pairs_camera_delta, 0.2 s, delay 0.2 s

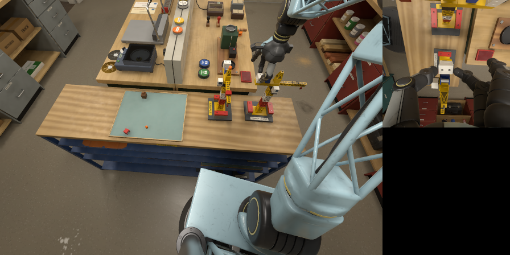R 342 -261 788, -1 47 88, 7 -88 47, 35, tips 0 -32 176, 30 100 173, 0 27 178, -30 111 168. Base. Camera 1697, 0 -49 -87

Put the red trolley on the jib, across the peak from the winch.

position x=+0 y=+0 z=+0 grip=+14 thumb thumb_x=+0 thumb_y=-5 thumb_z=+0 index index_x=+0 index_y=+20 index_z=-13 middle middle_x=+0 middle_y=+8 middle_z=+0 ring ring_x=+0 ring_y=+12 ring_z=-10
